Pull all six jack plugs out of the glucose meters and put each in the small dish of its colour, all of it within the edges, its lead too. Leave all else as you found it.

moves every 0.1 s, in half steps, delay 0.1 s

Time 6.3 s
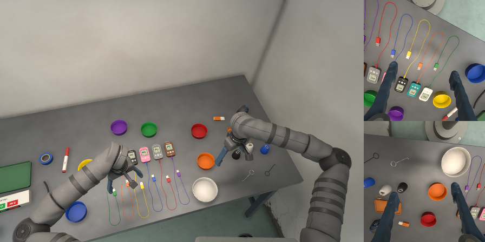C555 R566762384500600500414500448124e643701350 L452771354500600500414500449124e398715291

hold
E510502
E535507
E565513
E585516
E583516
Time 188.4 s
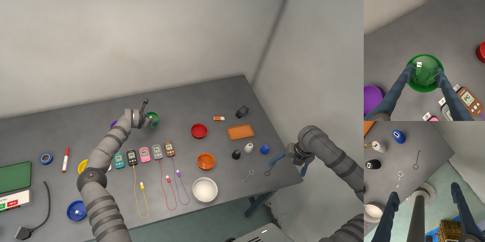C555 R627762370500600500595500468124e683718312 L473786447525581553586506449051e434717333

L500500500500500500540
L500500500501500498540
L500500500501500498540
L498500499500500500540
L500498500500500500540
L500498500500500500540
L500498500500500500540
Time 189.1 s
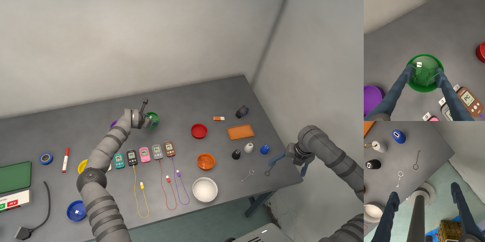C555 R627762370500600500595500468124e683718312 L472786447526581553586506449051e434717333

L500500500500500500540
L500500500500500500540
L500500500500500500540
L500500500500500500540
L500500500500500500540
L500500500500500500540
L500500500500500500540
L500500500500500500540
L500500500500500500540
L500500500500500500540
L500500500500500500540
L500500500500500500540
L500500500500500500540
L500500500500500500540
L500498500500500500540
L500498500500500500540
L500498500500500500540
L500500500500500500540
L500500500500500500540
L500500500500500500540
L500500500500500500540
L500500500500500500540
L500500500500500500540
L500500500500500500540
L500500500500500500540
L500500500500500500540
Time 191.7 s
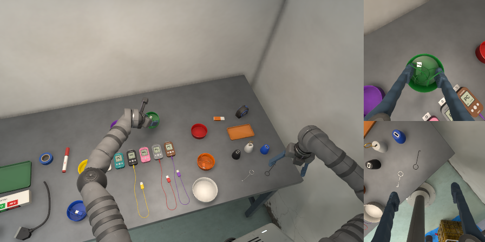C555 R627762370500600500595500468124e683718312 L473786447526581553586506449051e434717333

L500500500500500500540
L500500500500500500540
L500500500500500500540
L500500500500500500540
L500498500500500500540
L500498500500500500540
L500498500500500500540
L500500500500500500540
L500500500500500500540
L500500500500500500540
L500500500500500500540
L500500500500500500540
L500500500500500500540
L500500500500500500540
L500500500500500500540
L500500500500500500540
L500500500502500501540
L500500500502500501540
L498500499500500500540
L500498500500500500540
L500498500500500500540
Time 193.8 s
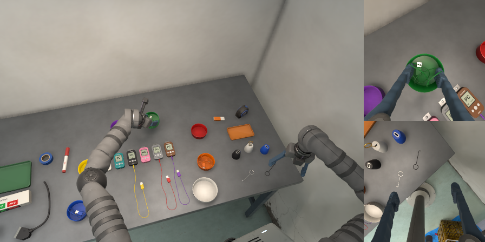C555 R627762370500600500595500468124e683718312 L472786447525581553586506449051e434717333

L501498498500500500540
L500500500500500500540
L500500500500500500540
L500500500500500500540
L500500500500500500540
L500500500500500500540
L500500500500500500540
L500500500500500500540
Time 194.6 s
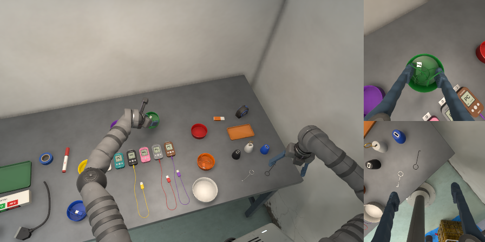C555 R627762370500600500595500468124e683718312 L472786447525581553586506449051e434717333

L500500500500500500540
L500500500500500500540
L500500500500500500540
L500500500500500500540
L500500500500500500540
L500500500500500500540
L500500500500500500540
L500498500500500500540
L500498500500500500540
L500498500500500500540
L500500500500500500540
L500500500500500500540
L500500500500500500540
L500500500500500500540
L500500500500500500540
L500500500500500500540
L500500500500500500540
L500500500500500500540
L500500500500500500540
L500500500500500500540
L500500500500500500540
L500500500500500500540
L501500498500500500540
L501500498500500500540
L500498500500500500540
L500498500500500500540
L500498500500500500540
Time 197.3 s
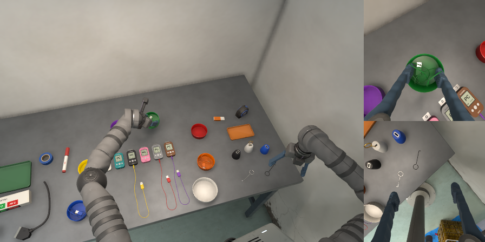C555 R627762370500600500595500468124e683718312 L473786447525581553586506449051e434717333

L500500500500500500540
L500500500500500500540
L500500500500500500540
L500500500500500500540
L500500500500500500540
L500500500500500500540
L500500500500500500540
L500500500500500500540
L500500500500500500540
L500500500500500500540
L500500500500500500540
L500500500500500500540
L500500500500500500540
L500500500500500500540
L500498500500500500540
L500498500500500500540
L500498500500500500540
L500500500500500500540
L500500500500500500540
L500500500500500500540
L500500500500500500540
L500500500500500500540
L500500500500500500540
L500500500500500500540
L500500500500500500540
L498500499500500500540
L498500499501500498540
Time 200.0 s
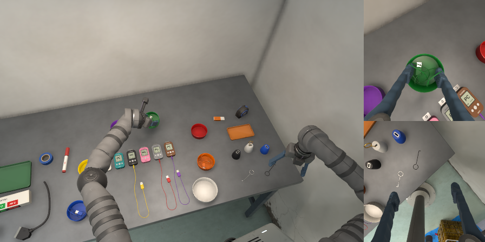C555 R627762370500600500595500468124e683718312 L473786447525581553586506449051e434717333

L500500500501500498540
L500500500500500500540
L502498501500500500540
L500498500500500500540
L500498500500500500540
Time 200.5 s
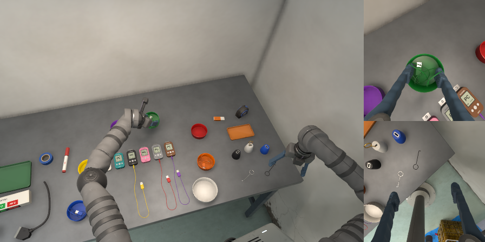C555 R627762370500600500595500468124e683718312 L473786447526581553586506449051e434717333

L500500500500500500540
L500500500500500500540
L500500500500500500540
L500500500500500500540
L500500500500500500540
L500500500500500500540
L500500500500500500540
L500500500500500500540
L500500500500500500540
L498502499499500502540
L495508496494500504540
L493516491486500507540
L490524487478500510540
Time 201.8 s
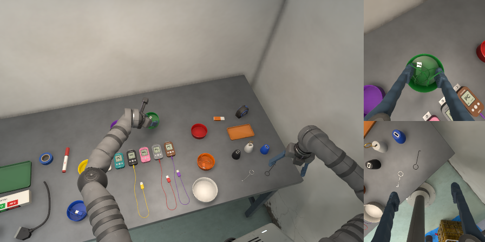C555 R627762370500600500595500468124e683718312 L472787446524583550586506449051e435717334

L489532485472500514540
L486536481470500515540
L488538482470500515540
L490542483475500513540
L494544489482500512540
